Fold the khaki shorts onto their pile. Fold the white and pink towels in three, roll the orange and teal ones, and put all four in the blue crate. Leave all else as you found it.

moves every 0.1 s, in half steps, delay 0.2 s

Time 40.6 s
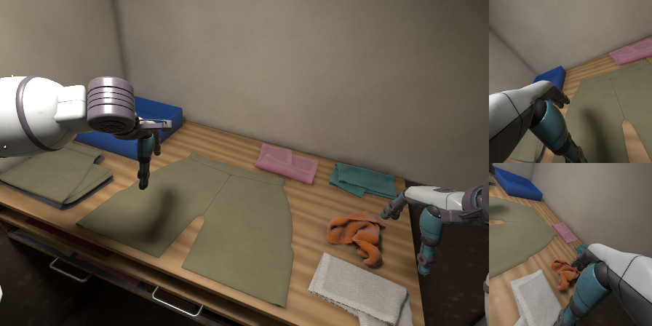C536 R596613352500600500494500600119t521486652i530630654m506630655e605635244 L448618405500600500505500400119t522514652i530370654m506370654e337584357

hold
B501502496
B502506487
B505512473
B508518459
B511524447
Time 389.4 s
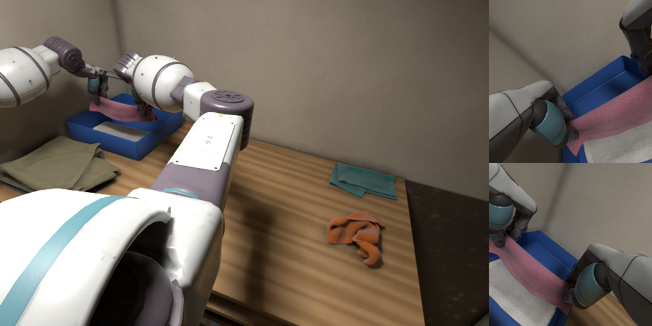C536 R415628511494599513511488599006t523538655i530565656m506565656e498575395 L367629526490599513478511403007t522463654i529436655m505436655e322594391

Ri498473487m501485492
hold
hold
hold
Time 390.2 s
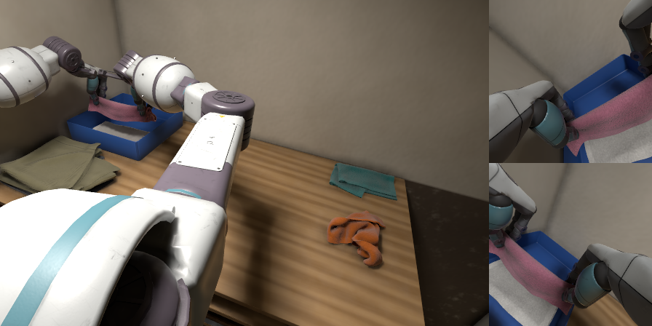C536 R414628511493599513511488599006t523539655i530565656m507565656e497576395 L367629526489599513479510403007t522463654i529436655m505436655e321594390

R492518513 L490518514498500501500
R491526519498500501500 L488526518
R492534523 L488534521498500501500
R492540520 L489540520
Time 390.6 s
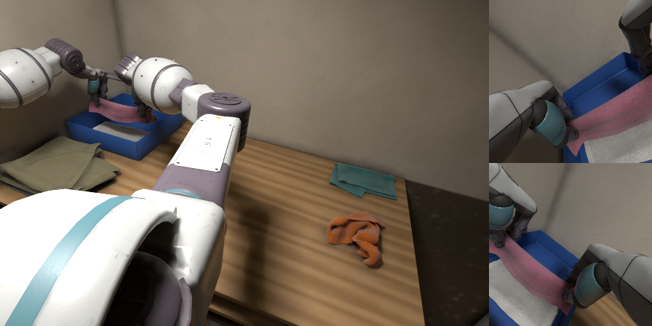C536 R413631513493599513511488599006t523539655i530565656m507565656e495577395 L366631528489599512479509403007t522463654i529436655m505436655e322594390

R495544513500500500500 L493542515
R497542507 L496540508
R501544502 L498542501
R502546499e493516497 L499544498
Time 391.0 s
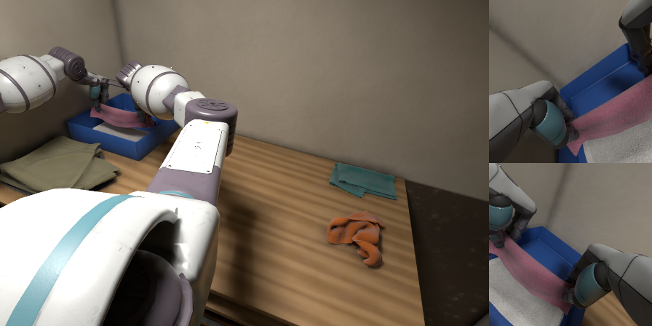C536 R412639517492599511511490599006t523539655i530565656m507565656e488581395 L364640531488599511479509403007t522463654i529436655m505436655e327596392

R502540499e496512498 L499540498
R502528499 L499530498
R500524493499500498500 L497522495498500501500
R497520490 L495518489
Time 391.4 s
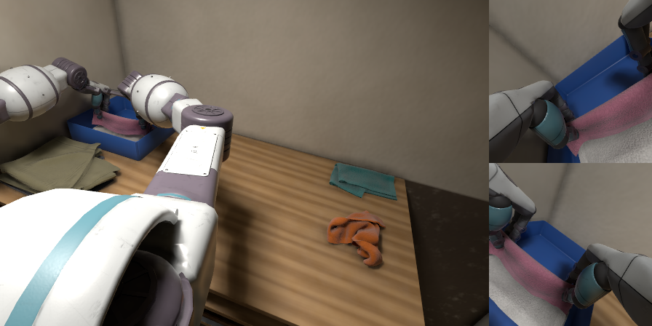C536 R412646517492599511511489599006t523539655i530565656m507565656e486584395 L364647531488599511479509403007t522463654i529436655m505436655e328599391

R494514485 L492512486
R494514482498500501500 L492514481498500501500
R494510482496500501500 L493510483
R497508485 L492508486497500500500
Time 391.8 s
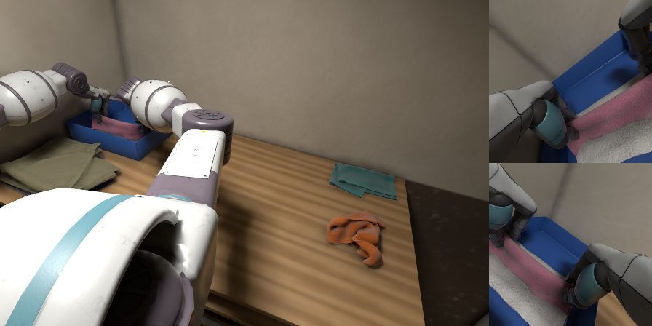C536 R411651514492599511511490599006t523539655i530565656m507565656e486587394 L363652529488599511479508403007t522463654i529436655m505436655e327601390

R496510488497500500500 L492510489496500501500
R497512492496500501500 L494512492496500501500
R500510497496500501500t503543482 L498510497496500501500
R501510502494500502500 L498510501494500502500
